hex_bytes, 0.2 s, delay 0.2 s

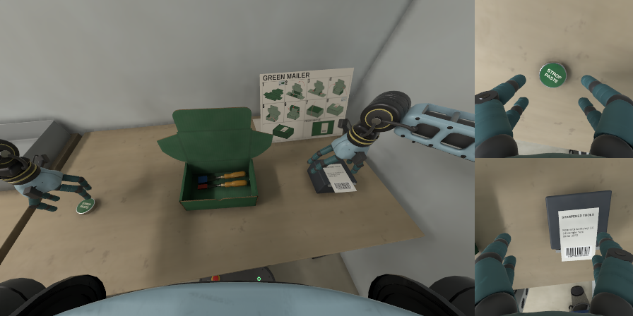R 311 424 298, 0 100 7, 100 0 0, 112, tips 19 -66 131, 19 66 131, -19 66 131, -19 -66 131. L -540 483 215, 0 100 0, 90 0 43, 74, tips 19 44 131, 19 -46 131, -19 -46 131, -19 45 131. Base. Head 0 52. Camera 566, 0 79 61, 100 0 0

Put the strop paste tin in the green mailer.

8008008008008008000008008008008008008008008008008008008008018018CF8008008008E08007BD7FA8008577FA80085D7F98007B37F9800800800800800
